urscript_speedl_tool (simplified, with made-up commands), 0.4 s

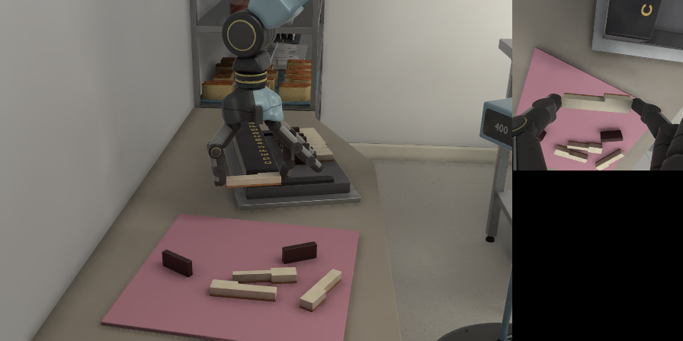R -8 489 1159, 2 100 1, 98 -2 21, 106, tips 0 -67 176, 30 126 155, 0 63 179, -30 123 158. Base. Camera 610, 0 39 92, 100 0 0

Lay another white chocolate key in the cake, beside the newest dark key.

speedl(in_tool([0.208, 0.200, 0.006, 0.00, -0.02, 0.02]), a=5)
rq_move(101)
set_thumb([0.000, 0.000, 0.000])
set_index([0.000, 0.000, 0.000])
set_middle([0.000, 0.000, 0.000])
set_ring([0.000, 0.000, 0.000])
set_base([0.000, 0.000, 0.000])
